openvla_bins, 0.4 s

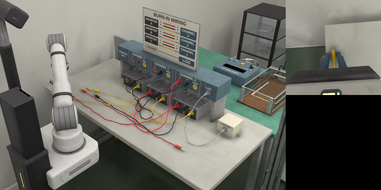R -567 -40 2252, -31 62 72, 69 -38 62, 25. Camera 1173, -1 -85 -53

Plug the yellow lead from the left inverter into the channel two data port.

128 131 130 128 128 128 0
